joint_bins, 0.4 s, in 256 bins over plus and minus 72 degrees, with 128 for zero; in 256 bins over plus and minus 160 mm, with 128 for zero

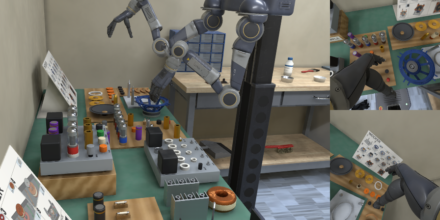R joints 11 63 23 89 -4 -115 -32, 541 -377 375, 0 0 -100, 100 0 0, 96, tips 15 -12 123, 21 106 124, 4 106 125, -13 107 122, -28 104 102. L joints -20 13 -1 112 9 -103 50, 389 15 167, -30 -48 -82, -88 -18 43, 96, tips 15 12 123, 21 -106 124, 4 -106 125, -13 -107 122, -28 -104 102. Torso joints 694. Base. Camera 774 1481 595, -25 -91 -33, -97 25 6

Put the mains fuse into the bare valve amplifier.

128 128 128 128 128 128 128 255 128 128 128 128 128 128 128 128 128 128 128 128 128 128 128 133 142 107 121 107 131 111 255 128 128 128 128 128 128 128 128 128 128 128 128 128 128 128 128 128 128 128
